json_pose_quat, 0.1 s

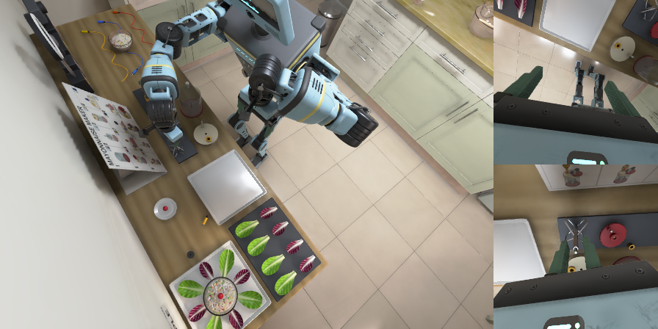R 605 8 969, 0 -1 -100, 0 -100 1, 25. L 413 240 1182, 0 0 -100, 0 -100 0, 110. Base. Camera 774 469 1819, -34 -20 -92, -70 71 10
{"right": {"position": [0.605, 0.008, 0.969], "rotation": [0.003, 1.000, 0.000, 0.000], "gripper": 0.025}, "left": {"position": [0.413, 0.240, 1.182], "rotation": [0.001, 1.000, 0.001, 0.000], "gripper": 0.110}, "base": [0.000, 0.000, 0.000]}

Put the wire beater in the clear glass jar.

{"right": {"position": [0.605, 0.008, 0.961]}, "left": {"position": [0.413, 0.240, 1.183]}}
